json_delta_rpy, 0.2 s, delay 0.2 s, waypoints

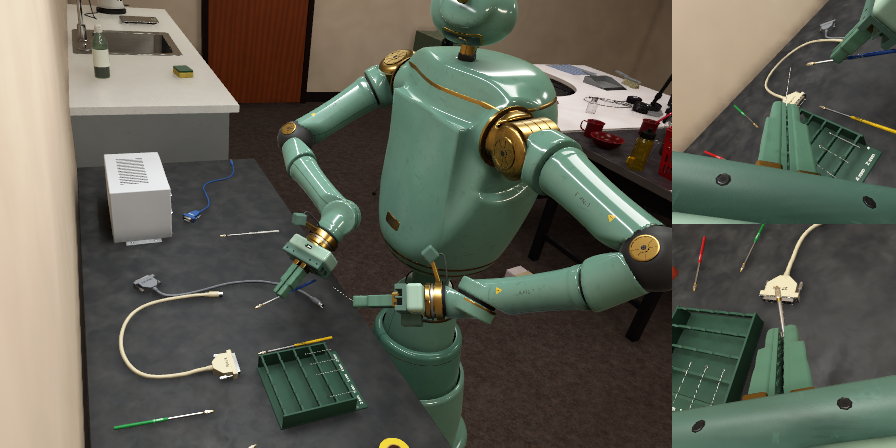R 437 82 119, 73 36 -58, 39 -92 -7, 3. L 346 256 204, 79 -54 -29, -58 -50 -64, 0. Camera 760 968 816, -38 -79 -49, -92 37 11

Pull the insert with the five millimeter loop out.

{"right": {"position": {"x": 23.7, "y": -4.8, "z": -73.0}, "rotation": {"roll": -2.9, "pitch": 0.4, "yaw": -12.9}, "grip": 0.00}, "left": {"position": {"x": 0.3, "y": 3.3, "z": -29.6}, "rotation": {"roll": -7.0, "pitch": 8.5, "yaw": 13.6}}}
